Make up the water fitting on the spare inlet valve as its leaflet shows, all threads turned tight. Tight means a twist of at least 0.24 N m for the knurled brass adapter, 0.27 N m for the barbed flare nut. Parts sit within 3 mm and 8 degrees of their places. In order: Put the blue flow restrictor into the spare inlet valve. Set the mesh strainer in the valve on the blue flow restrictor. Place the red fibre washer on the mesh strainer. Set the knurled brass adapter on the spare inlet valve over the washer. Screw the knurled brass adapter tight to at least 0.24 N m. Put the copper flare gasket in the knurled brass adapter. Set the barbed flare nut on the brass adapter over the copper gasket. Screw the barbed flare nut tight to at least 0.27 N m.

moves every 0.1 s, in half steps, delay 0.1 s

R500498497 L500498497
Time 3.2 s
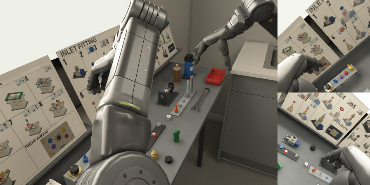C532 R559582425500600500419500558096t515488623i521606624m504606625r487607622l472604602e639578435 L483574372500600500582500442096t515512623i521394624m504394625r487393622l472396602e492561287

B500497502
B501490507
B502481514
B502472520
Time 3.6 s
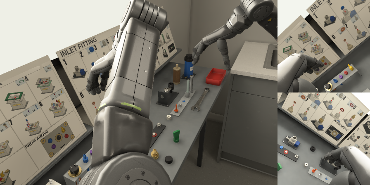C532 R558581427500600500417500556096t515488623i521606624m504606625r487607622l472604602e639578439 L483574372500600500583500444096t515512623i521394624m504394625r487393622l472396602e495561289

B503463526
B504455532
B505449536
B506445539
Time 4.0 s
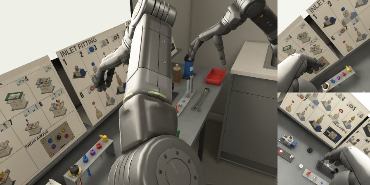C532 R557581440500600500413500548096t515488623i521606624m504606625r487607622l472604602e636578459 L488574378500600500588500452096t515512623i521394624m504394625r487393622l472396602e506561296

B506442541
R499498499 B506441542
B506441542
B506444541
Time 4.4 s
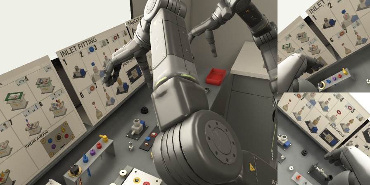C532 R554582457500600500407500537096t515488623i521606624m504606625r487607622l472604602e630578486 L492574388500600500593500463096t515512623i521394624m504394625r487393622l472396602e521561308

B506446539
B505452534
B504457531
B503465526
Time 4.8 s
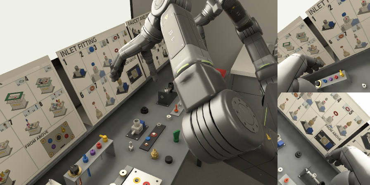C532 R548582471500600499404500527096t515488623i521606624m504606625r487607622l472604602e621577507 L495574396500600500596500474096t515512623i521394624m504394625r487393622l472396602e533561318

B502474519
B501483512
B501492505
L502498493
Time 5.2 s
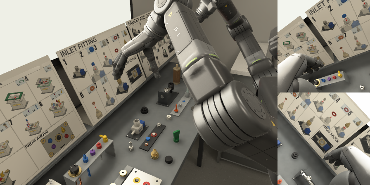C532 R546582476500600499403500523096t515488623i521606624m504606625r487607622l472604602e617577515 L496574399500600500597500477096t515512623i521394624m504394625r487393622l472396602e537561323

hold
hold
hold
hold
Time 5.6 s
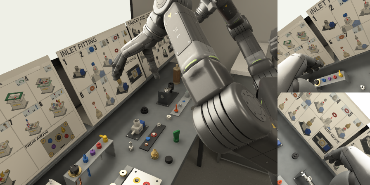C532 R546581476500600500403500523096t515488623i521606624m504606625r487607622l472604602e617577515 L496574398500600500597500477096t515512623i521394624m504394625r487393622l472396602e536561323

hold
hold
hold
hold
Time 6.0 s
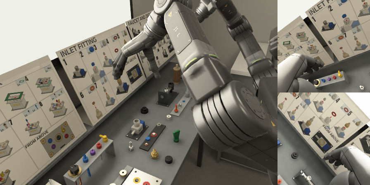C532 R546582476500600500403500523096t515488623i521606624m504606625r487607622l472604602e617577516 L496574398500600500597500477096t515512623i521394624m504394625r487393622l472396602e536561323

Ri498500500m500487500r500495501
Ri496500500m500461491r500472499l501485506
Ri495500500m501444468r501440477l505454502
Rm502456454r502443452l507438477
